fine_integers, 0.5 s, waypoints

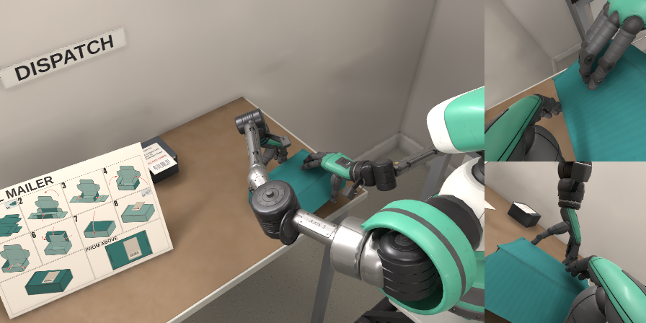R 439 -49 88, 39 8 -92, 92 4 39, 96, tips 15 -17 121, 21 106 124, 4 107 126, -12 107 122, -28 104 102. L 569 6 74, -9 15 -98, -18 97 16, 96, tips 15 9 123, 18 -106 124, 4 -107 126, -12 -107 122, -28 -103 103. Base. Camera -189 781 1137, 54 -48 -69, -65 -76 1
43945,-4888,8832,19706,20827,4788,9600,1472,-1728,12113,2128,10609,12405,416,10671,12561,-1227,10662,12155,-2826,10417,10190,56949,604,7434,2822,-30415,-2426,9600,1470,921,12277,1797,-10551,12361,438,-10660,12551,-1228,-10713,12150,-2803,-10309,10297,0,0,0

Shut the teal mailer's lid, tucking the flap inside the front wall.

47965,-4653,10574,20425,21723,3468,8125,1668,128,12619,2121,10627,12435,418,10683,12560,-1223,10616,12171,-2828,10419,10188,56628,471,7267,2617,-30402,-2349,8598,1808,755,12360,2519,-9878,12622,444,-10676,12550,-1223,-10711,12153,-2824,-10480,10280,7,2,1
